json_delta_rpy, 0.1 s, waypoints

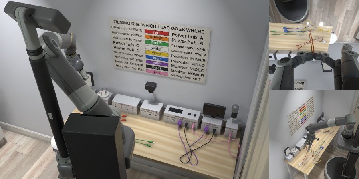R 471 282 396, 9 2 -100, 23 97 4, 0, tips 0 -13 158, 30 101 174, 0 7 161, -30 94 176. Base. Camera -809 -318 1312, 79 17 -59, 16 -99 -6

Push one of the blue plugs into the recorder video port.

{"arm": {"position": {"x": -0.6, "y": 0.3, "z": -0.7}, "thumb": {"thumb_x": 0.0, "thumb_y": 4.1, "thumb_z": -2.2}, "index": {"index_x": 0.0, "index_y": 6.3, "index_z": -4.8}, "middle": {"middle_x": 0.0, "middle_y": -7.4, "middle_z": -3.7}, "ring": {"ring_x": 0.0, "ring_y": -0.2, "ring_z": 0.5}}, "base": {"forward": -0.2, "left": 0.0, "turn_left": 0.0}}
